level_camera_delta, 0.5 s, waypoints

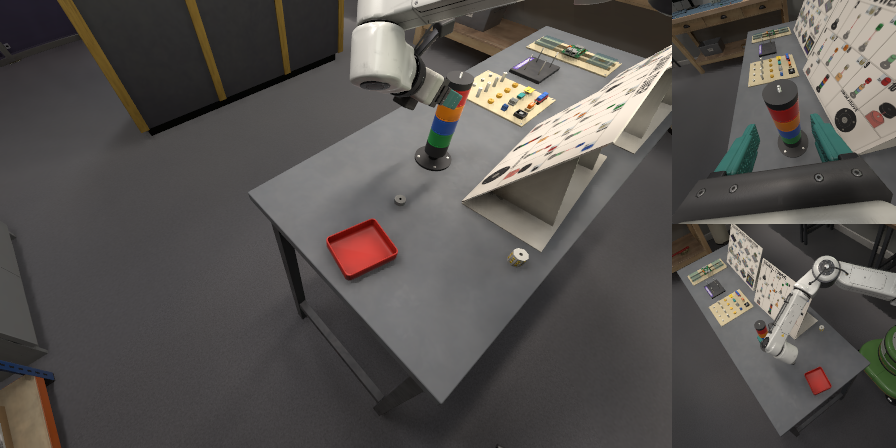R 207 332 570, 66 53 53, 63 0 -78, 72. Base. Head -36 54. Camera 545, 0 81 59, 100 0 0

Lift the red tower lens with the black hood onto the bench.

R546519536502508497500 B500500500 E500500
